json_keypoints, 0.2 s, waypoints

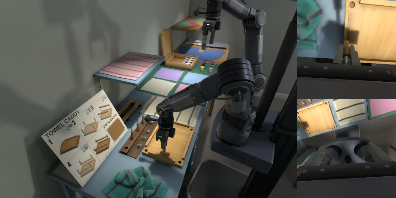R 309 -6 517, 0 0 -100, 0 -100 0, 110. L 320 395 119, 0 0 -100, 17 -99 0, 15. Base. Camera 30 962 794, 47 -70 -54, -83 -56 0
{"right": {"points": [309.2, -5.9, 636.8, 308.9, 59.0, 516.7, 308.8, -71.0, 516.9]}, "left": {"points": [320.3, 395.2, 239.2, 323.3, 377.6, 119.2, 317.6, 411.8, 119.1]}, "base": [0.0, 0.0, 0.000]}

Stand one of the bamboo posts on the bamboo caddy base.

{"right": {"points": [309.1, -5.9, 637.0, 308.9, 59.1, 517.0, 308.8, -70.9, 517.0]}, "left": {"points": [287.0, 385.6, 239.3, 288.8, 374.4, 119.4, 285.2, 395.5, 119.2]}}
